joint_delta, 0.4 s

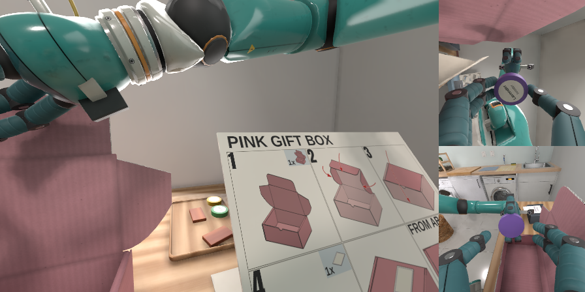R joints 114 71 -99 135 -138 12 -28, 387 29 270, 27 85 -46, 95 -32 -2, 70, tips 0 -44 145, 12 43 146, -12 43 147. L joints 39 40 -28 89 -17 75 -92, 401 72 249, -28 -85 44, 13 43 90, 48, tips 0 33 145, 12 -32 147, -12 -33 147. Torso joints 471. Base. Head -43 5. Camera 175 -63 267, 73 -68 -10, -68 -73 0

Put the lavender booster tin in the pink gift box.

R591566435548594519505501t500499500i500500500m500501500 L495543499504476490514485t500491498i500506499m500508499 B500500500
